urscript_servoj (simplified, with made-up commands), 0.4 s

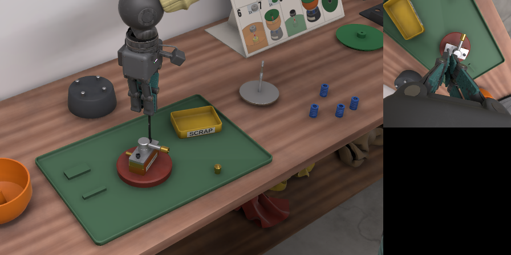R joints 126 13 57 92 -54 -70 42, 744 73 164, 0 0 -100, -32 95 0, 4. Torso joints 572. Camera -2 807 957, 50 -59 -63, -75 -66 3
servoj([2.1953, 0.2344, 0.9910, 1.6031, -0.9351, -1.2189, 0.7400])
rq_move(246)
set_torso([0.572])

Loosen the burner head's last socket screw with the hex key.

servoj([2.1000, 0.2800, 1.1305, 1.6140, -1.0590, -1.3097, -0.0852])
rq_move(255)
